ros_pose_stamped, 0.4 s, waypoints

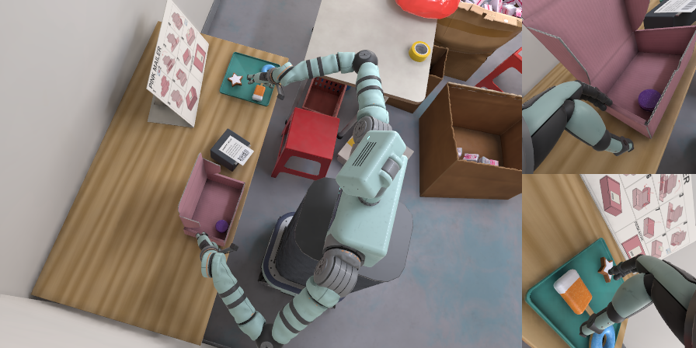R 496 -472 872, 3 -30 -95, 100 10 0, 81, tips 13 -8 104, 18 87 105, 3 87 105. L 444 221 891, -21 -23 -95, -90 42 9, 60, tips 13 -3 104, 18 -75 106, 3 -75 105. Base. Camera 303 481 2380, 4 -36 -93, -94 -32 8
right_pose: {position: {x: 0.4962, y: -0.4724, z: 0.8724}, orientation: {x: 0.664, y: 0.732, z: -0.105, w: 0.113}}
right_gripper: {position: 0.0806}
right_thumb: {thumb_x: 0.0128, thumb_y: -0.0085, thumb_z: 0.1038}
right_index: {index_x: 0.0180, index_y: 0.0868, index_z: 0.1050}
right_middle: {middle_x: 0.0032, middle_y: 0.0874, middle_z: 0.1051}
left_pose: {position: {x: 0.4439, y: 0.2215, z: 0.8909}, orientation: {x: 0.537, y: -0.829, z: 0.041, w: 0.151}}
left_gripper: {position: 0.0601}
left_thumb: {thumb_x: 0.0133, thumb_y: -0.0026, thumb_z: 0.1043}
left_index: {index_x: 0.0175, index_y: -0.0751, index_z: 0.1060}
left_middle: {middle_x: 0.0030, middle_y: -0.0754, middle_z: 0.1048}
base: {forward: 0.0000, left: 0.0000, turn_left: 0.000}

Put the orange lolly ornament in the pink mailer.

right_pose: {position: {x: 0.4979, y: -0.4759, z: 0.8716}, orientation: {x: 0.666, y: 0.729, z: -0.107, w: 0.115}}
right_thumb: {thumb_x: 0.0129, thumb_y: -0.0089, thumb_z: 0.1036}
right_index: {index_x: 0.0179, index_y: 0.0869, index_z: 0.1053}
right_middle: {middle_x: 0.0033, middle_y: 0.0870, middle_z: 0.1048}
left_pose: {position: {x: 0.4432, y: 0.2223, z: 0.8846}, orientation: {x: 0.537, y: -0.829, z: 0.033, w: 0.157}}
left_gripper: {position: 0.0610}
left_thumb: {thumb_x: 0.0129, thumb_y: -0.0016, thumb_z: 0.1048}
left_index: {index_x: 0.0167, index_y: -0.0768, index_z: 0.1061}
left_middle: {middle_x: 0.0030, middle_y: -0.0755, middle_z: 0.1048}
base: {forward: 0.0001, left: 0.0002, turn_left: 0.000}
